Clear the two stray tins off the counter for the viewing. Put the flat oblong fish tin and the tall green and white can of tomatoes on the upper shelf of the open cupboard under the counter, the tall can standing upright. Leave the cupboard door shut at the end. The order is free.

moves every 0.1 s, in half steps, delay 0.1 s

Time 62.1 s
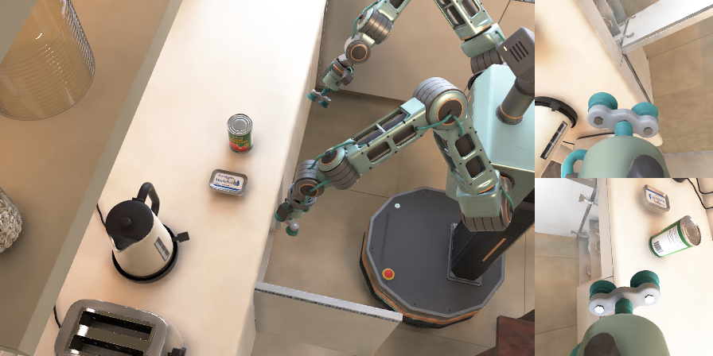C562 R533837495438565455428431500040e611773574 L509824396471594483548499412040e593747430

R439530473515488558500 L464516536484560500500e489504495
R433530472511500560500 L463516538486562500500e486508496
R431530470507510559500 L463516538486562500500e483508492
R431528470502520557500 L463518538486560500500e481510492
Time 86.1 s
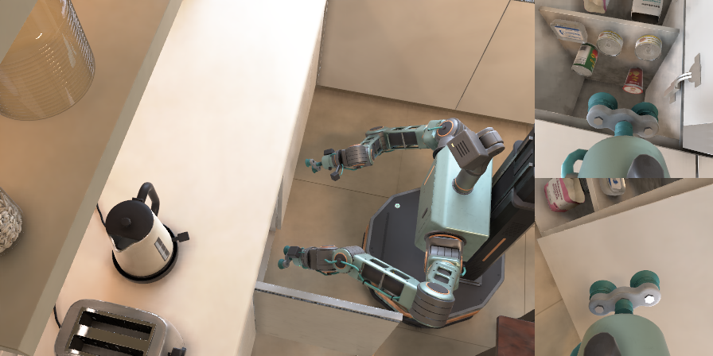C562 R540954509419557510443418507040e613981556 L512915403434568530460502408040e604858341

L496438431500508504500e502604412
L499440419502512504500e507600426
L506452410505516507500e510606435
L513464405505520509500e513610443
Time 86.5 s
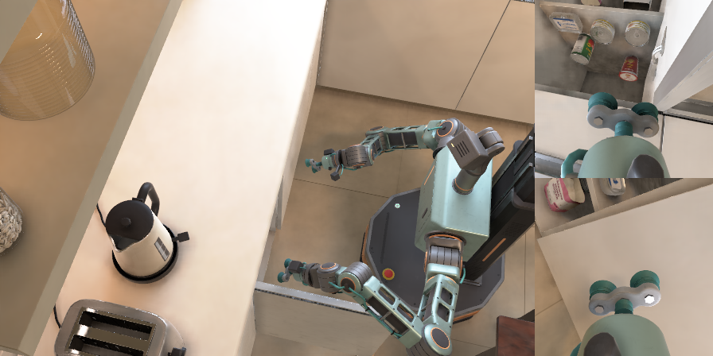C562 R540954509419557510443418507040e613980556 L513903386434565538451502413040e606881323

L520482400507526509500e513612453
L525498402509530509500e514608463
L526518412509530509500e513594475
L524538430507528509500e512582483
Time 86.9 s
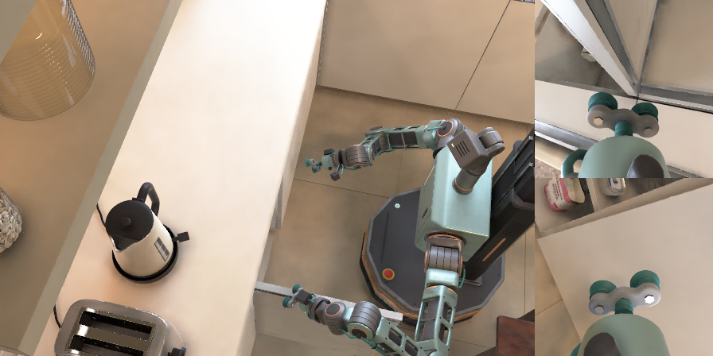C562 R540954509419557510443418507040e613980556 L518902365439557556434503425040e609905315

L519562456505524507500
L515580476505522507500
L511588491505518507500e527560489
L508586499506514505500
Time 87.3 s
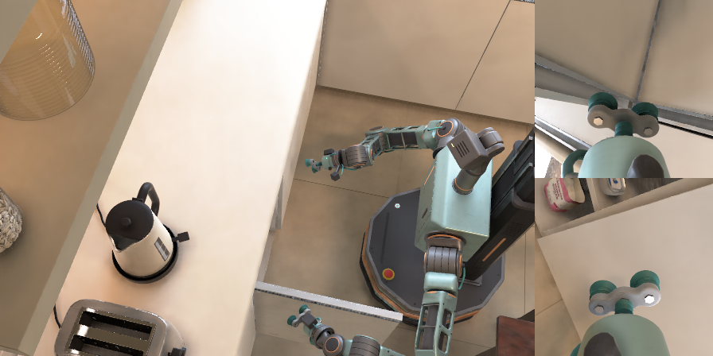C562 R540954509419557510443418507040e613981556 L522918359447551568422502437040e614920313

L506568501504512502500
L504546500502508502500
L502522500
hold
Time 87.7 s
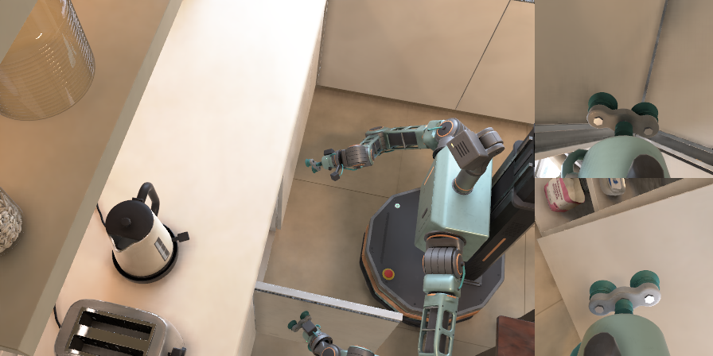C562 R540954509419557510443418507040e613981556 L523929359450549572419501442040e617926312

hold
L502500504
L503500508
L503500512
L504498519
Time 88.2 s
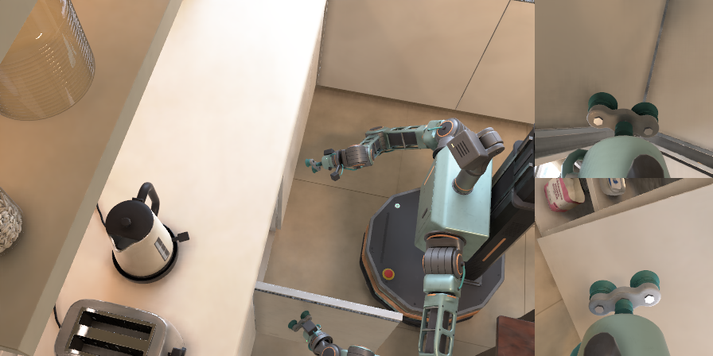C562 R540954509419557510443418507040e613981556 L523929360450549571419501442040e617926312

L507498525
L509500529
L510500535498500500500
L512498540
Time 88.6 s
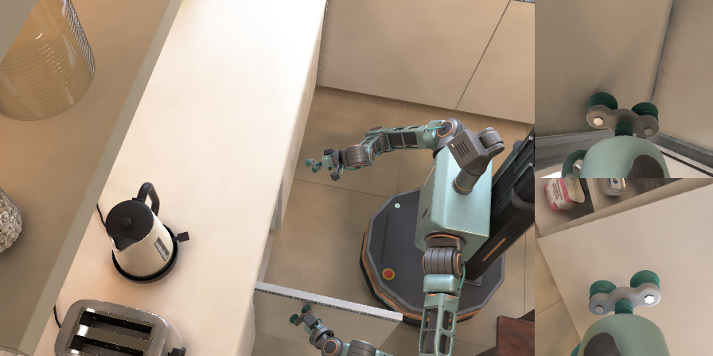C562 R540954509419557510443418507040e613981556 L524929365450549571419501442040e618927312

L513498548496500498500
L508500551496500498500
L506498555496500498500
L504500557496500498500
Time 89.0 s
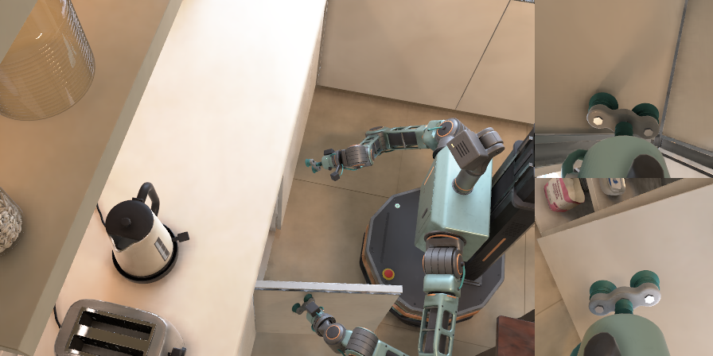C562 R540954509419557510443418507040e613980556 L526929376451552570419501442040e616924312

L497498558496500498500
L494498556496500498500
L490500555496500500500
L486500555496498500500
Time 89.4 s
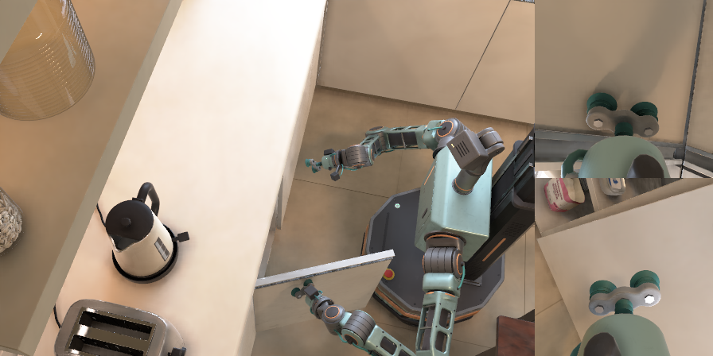C562 R540954509419557510443418507040e613980556 L525929388452555568419501442040e611917313

L482500554496498498500
L478498552496500498500
L472498549496500498500
L470498547496500500500
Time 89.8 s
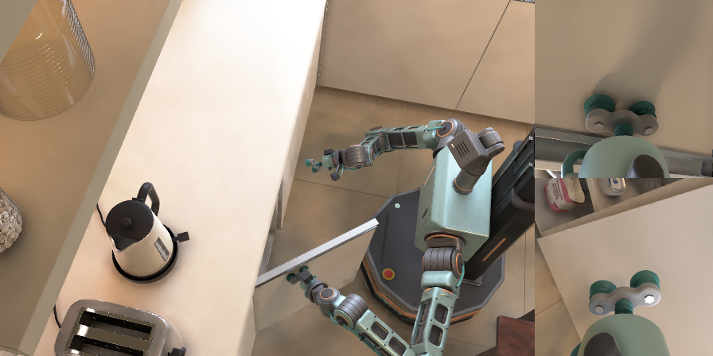C562 R540954509419557510443418507040e613980556 L521929399452558566419501441040e603905317

L469500543496498500500
L467500539496498498500
L468500535496500498500
L468500531496500498500
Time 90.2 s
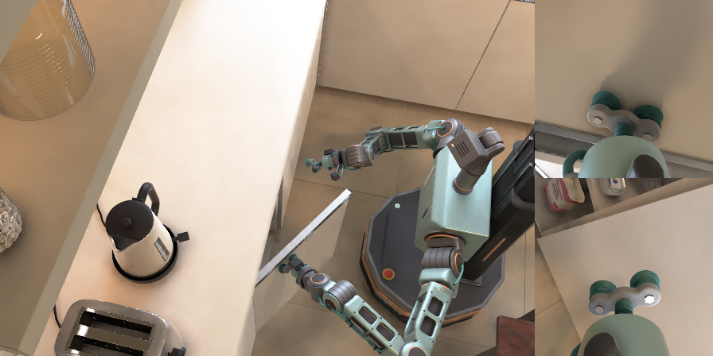C562 R540954509419557510443418507040e613980556 L514929408453560564420501441040e594896324

L471500525496500498500
L471498521496500498500
L474498517
L478498516498498500500
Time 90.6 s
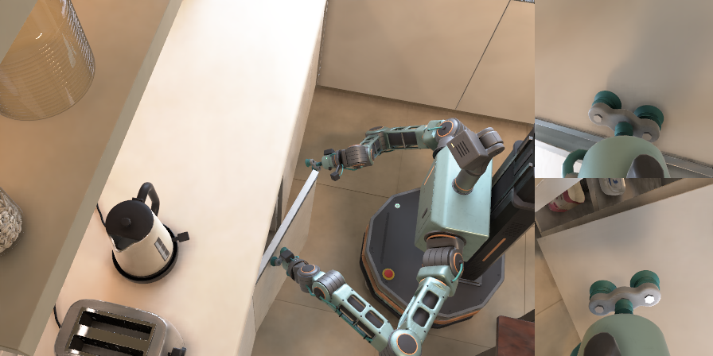C562 R540954509419557510443418507040e613980556 L508929413454563563420501441040e589891328

L491498509498498500500
L506492503498500500500
L527484495
L545480491
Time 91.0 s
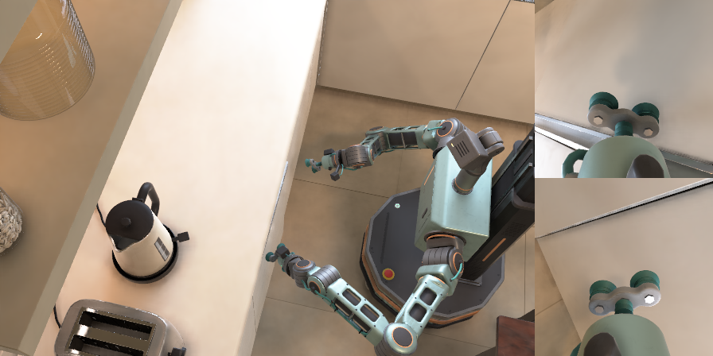C562 R540954509419557510443418507040e613981556 L507927415454564562420500440040e588889330

L552478488
L548480489
L533486492
L519490496
